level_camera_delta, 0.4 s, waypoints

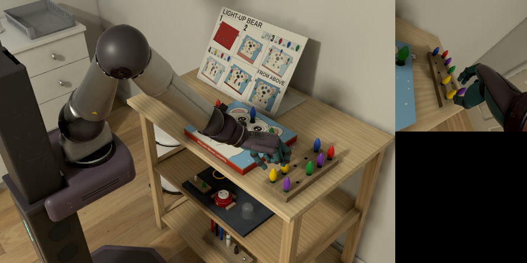R 175 783 879, 32 95 -3, 95 -32 0, 36, tips 15 21 124, 23 73 125, 6 72 125, -10 40 66, -21 40 59. Base. Camera 876, -3 60 80, 100 5 0

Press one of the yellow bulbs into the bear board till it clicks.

R499538500500500500489t500505500i500493500m500492500r500500500l500500500 B500500500
